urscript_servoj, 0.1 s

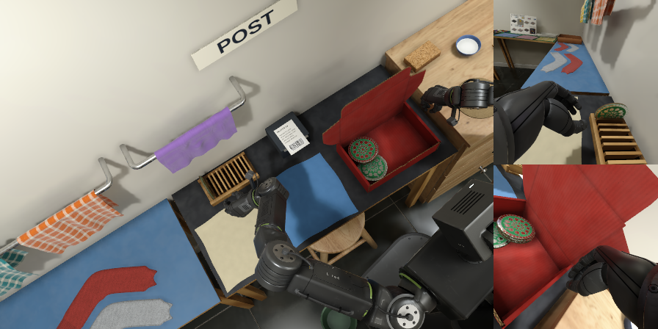R joints 84 100 -86 137 66 -57 40, 395 -345 152, 1 0 -100, 100 9 1, 4, tips 13 31 105, 18 47 105, 3 48 106, -11 48 102, -23 50 92. L joints 116 29 -145 93 -122 69 5, 648 305 143, 71 1 -71, 7 -100 6, 19, tips 13 -23 105, 18 -55 105, 3 -55 105, -10 -55 102, -23 -57 91. Torso joints 657. Base. Camera 138 340 1502, 38 -10 -92, -67 -72 -19
servoj([1.4581, 1.7420, -1.5005, 2.3917, 1.1524, -0.9948, 0.6909]) # right
rq_move(241) # right
set_thumb([0.013, 0.031, 0.105]) # right
set_index([0.018, 0.047, 0.105]) # right
set_middle([0.003, 0.048, 0.106]) # right
set_ring([-0.011, 0.048, 0.102]) # right
set_little([-0.023, 0.050, 0.092]) # right
servoj([2.0280, 0.5079, -2.5296, 1.6151, -2.1248, 1.2039, 0.0944]) # left
rq_move(195) # left
set_thumb([0.013, -0.023, 0.105]) # left
set_index([0.018, -0.055, 0.105]) # left
set_middle([0.003, -0.055, 0.105]) # left
set_ring([-0.010, -0.055, 0.102]) # left
set_little([-0.023, -0.057, 0.091]) # left
set_torso([0.657])
set_base([0.000, 0.000, 0.0000])

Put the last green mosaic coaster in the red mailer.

servoj([1.4600, 1.7420, -1.4977, 2.3914, 1.1569, -0.9980, 0.6886]) # right
rq_move(243) # right
set_index([0.018, 0.047, 0.106]) # right
set_ring([-0.011, 0.049, 0.102]) # right
set_little([-0.023, 0.051, 0.092]) # right
servoj([1.9089, 0.5127, -2.4739, 1.4404, -2.2497, 1.1945, -0.0299]) # left
rq_move(198) # left
set_thumb([0.013, -0.024, 0.104]) # left
set_index([0.018, -0.054, 0.105]) # left
set_torso([0.656])
set_base([0.000, 0.000, 0.0001])
